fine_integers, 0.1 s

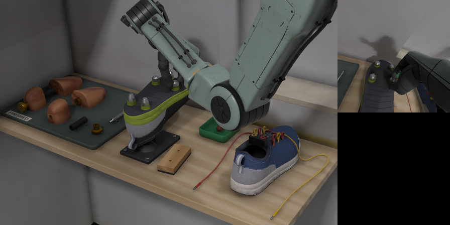R 565 -318 977, 15 -5 -99, -37 -93 -1, 7, tips 18 38 148, 21 74 150, 8 54 76, -14 52 68. Camera -183 850 1647, 48 -73 -49, -85 -53 -4
56496,-31786,97682,30538,-5883,2450,736,1759,3762,14833,2136,7434,15006,843,5381,7623,-1351,5195,6767

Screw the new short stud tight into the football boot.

56355,-31872,97775,31319,-585,2283,1209,1758,3398,14783,2044,7707,14996,839,5355,7641,-1350,5203,6770
